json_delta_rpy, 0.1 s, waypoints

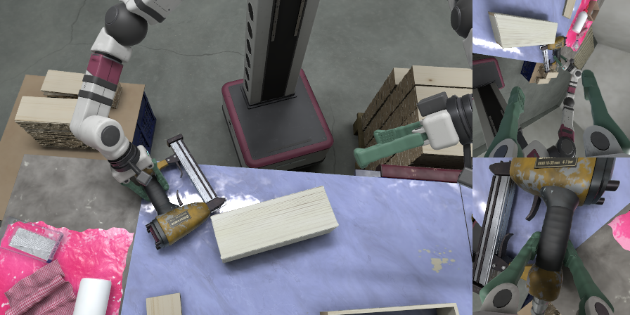R 376 -502 22, 38 27 -89, 24 -95 -19, 33. L 525 -106 344, -19 -69 -69, 39 -70 59, 100. Camera 697 -394 885, -37 12 -92, 28 96 1

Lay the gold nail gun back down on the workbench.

{"right": {"position": {"x": -0.3, "y": -0.3, "z": -7.1}, "rotation": {"roll": -0.5, "pitch": 0.0, "yaw": -0.2}, "grip": 0.00}, "left": {"position": {"x": -1.3, "y": 1.0, "z": 0.7}, "rotation": {"roll": -0.4, "pitch": 0.1, "yaw": 0.0}}}
